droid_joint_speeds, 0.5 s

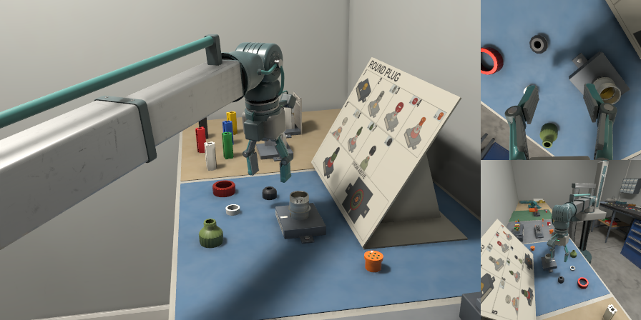R joints 38 95 265 209 1 -87 2, 804 -593 975, 11 -7 -99, -64 -77 -2, 63. Torso joints 637. Camera -78 -467 1348, 93 -7 -36, -10 -99 -6

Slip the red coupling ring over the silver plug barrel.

[-0.21, -0.09, -0.013, -0.010, -0.04, 0.48, -0.03, 0.27, 0.000]
